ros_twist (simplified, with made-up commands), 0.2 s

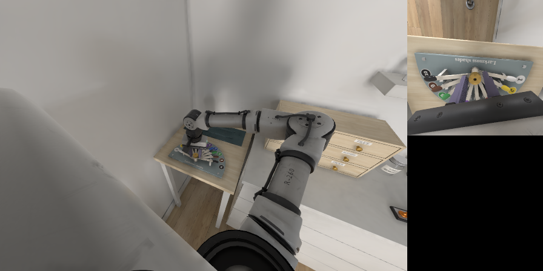R 567 326 866, 0 1 -100, -46 89 1, 34. Camera 237 47 1418, 59 41 -70, 57 -82 0

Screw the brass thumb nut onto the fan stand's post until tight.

twist: {linear: {x: 0.003, y: 0.001, z: -0.001}, angular: {x: -0.02, y: 0.01, z: 1.95}}
gripper: {position: 0.034}
